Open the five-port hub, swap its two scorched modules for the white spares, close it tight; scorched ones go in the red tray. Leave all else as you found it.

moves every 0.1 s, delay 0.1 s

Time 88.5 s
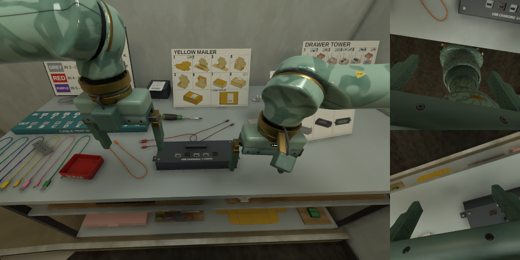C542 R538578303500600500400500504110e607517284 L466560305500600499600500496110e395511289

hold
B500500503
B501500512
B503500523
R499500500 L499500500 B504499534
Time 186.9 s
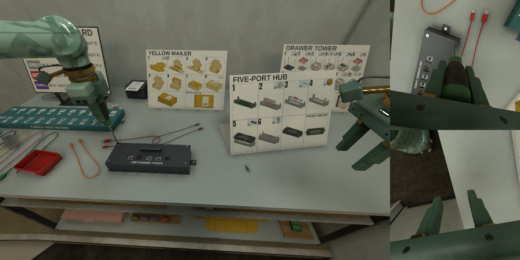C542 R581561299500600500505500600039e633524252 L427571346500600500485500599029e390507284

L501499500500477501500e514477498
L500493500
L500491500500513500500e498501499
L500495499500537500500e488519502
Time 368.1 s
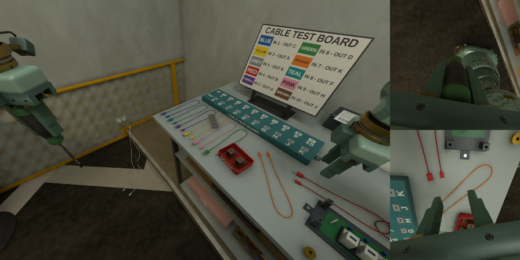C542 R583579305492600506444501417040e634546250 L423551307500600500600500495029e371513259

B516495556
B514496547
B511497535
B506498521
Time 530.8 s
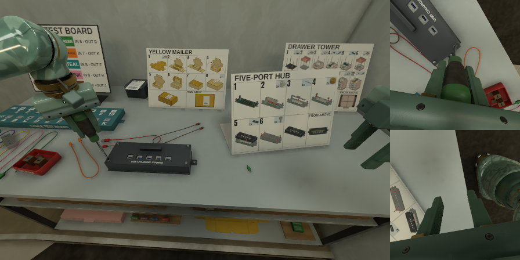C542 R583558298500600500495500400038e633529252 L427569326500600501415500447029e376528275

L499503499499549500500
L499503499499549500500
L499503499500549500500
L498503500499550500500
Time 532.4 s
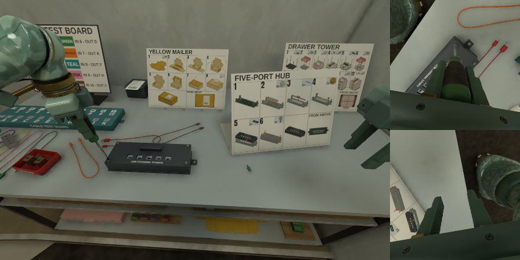C542 R583558298500600500495500400038e633529252 L426569326500600501455500589029e376538277

L499475501500500500500
L500470501501479500500e502471500
L502480498501456501500
L500493502500446500500
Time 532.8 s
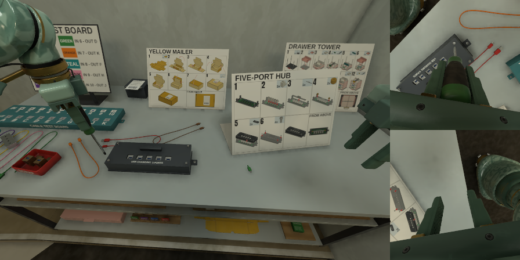C542 R583558298500600500495500400038e633529252 L426561326500600501436499577029e377531278

L499497506500444499500
L500497506500444500500
L501496505501444500500
L500496506501444500500
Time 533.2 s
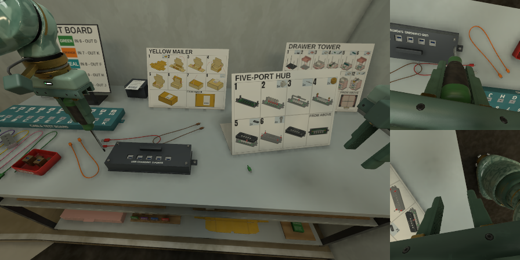C542 R583558298500600500495500400038e633529252 L426560328500600500400500501029e378524277

L500498506500444500500
L500499507500444500500
L500498507501444500500
L500498506501444500500
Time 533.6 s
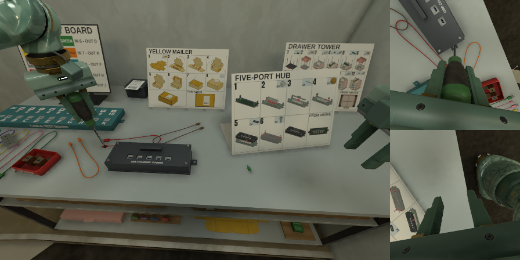C542 R583558298500600500495500400038e633528252 L426559332500600500434500425029e380518277

L500499506501443500500
L500499506500444500500
L500499507500444500500
L501499506500444500500
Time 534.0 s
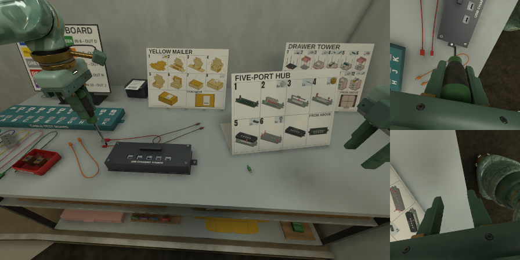C542 R583558298500600500495500400038e633529252 L426559335500600500516500401029e382513277

L501499506501444500500
L500499506501444500500
L500499507500444500500
L500500507500443500500e506493502
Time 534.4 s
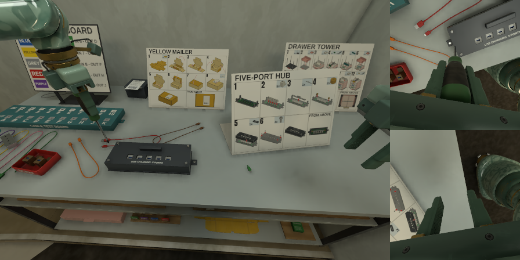C542 R583558298500600500495500400038e633529252 L426559338500600500585500448029e385507278

L500500507501444500500e503500503
L500501506501444500500e502502503
L500501506501444500500e504500504
L500501506501444500500e503500503
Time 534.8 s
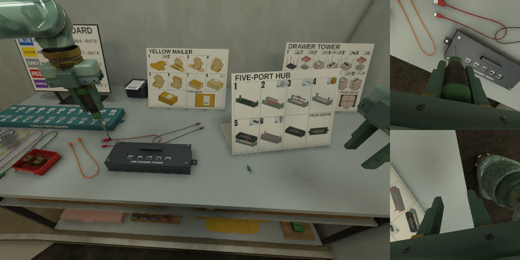C542 R583558297500600500495500400038e633528252 L426559341500600500595500532029e387506279

L500501506500444499500e502503504
L500503505500444499500e503500503
L500504504501444500500
L500504503501443500500
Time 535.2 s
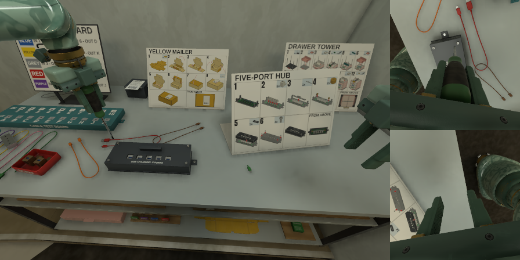C542 R583558298500600500495500400038e633528252 L426561344500600500537500593029e389506281

L500505502500448500500
L500509501500468500500
L500511500500489500500
L500507499
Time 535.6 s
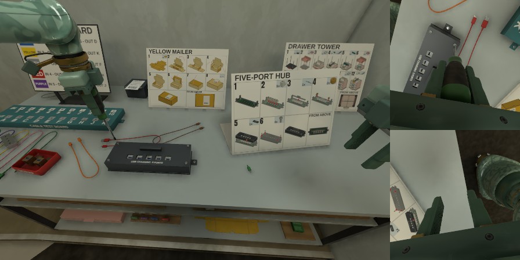C542 R583558298500600500495500400038e633528252 L426564345500600500476500597029e391502281

hold
hold
L501502500
L501505501
L501504500
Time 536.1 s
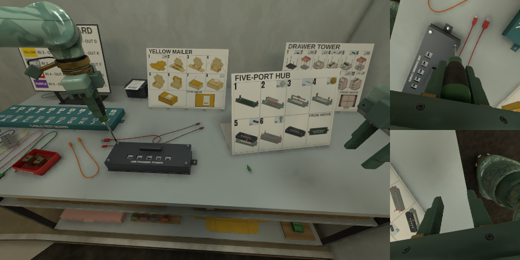C542 R583558298500600500495500400038e633528252 L427566345500600500476500597029e391503281

L500503500
L500504499
L500506499500503500500
L500504500500524500500
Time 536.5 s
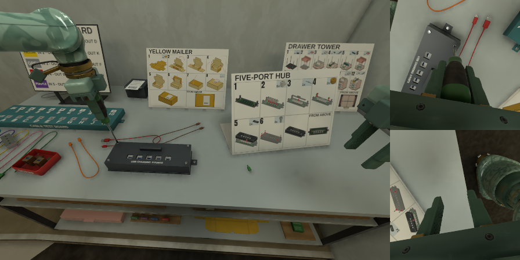C542 R583558298500600500495500400038e633528252 L427568345500600500477500597029e391504282

L500504501500547500500
L500504501499557500500e491523504
L500504501500558500500
L499504500500558499500
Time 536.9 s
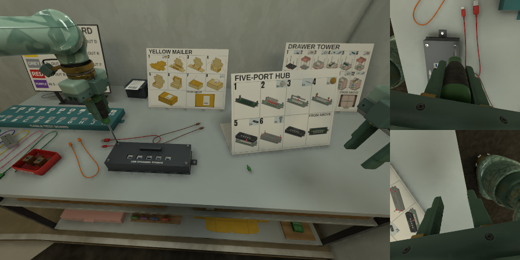C542 R583558298500600500495500400038e633529252 L427568346499600500535500594029e389509284

L500504500500559499500
L500504501499558500500
L501504500499559500500
L500504499500559500500
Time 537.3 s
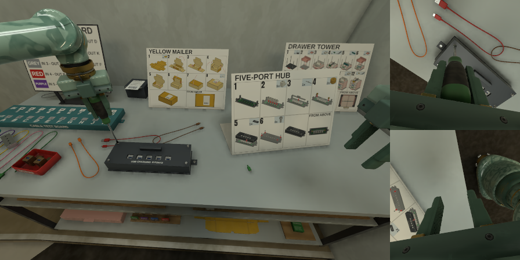C542 R583558298500600500495500400038e633529252 L427568346500600500595500533029e387516285

L500504499500558500500
L500504499499559500500
L500504500499559500500
L500504499499559500500
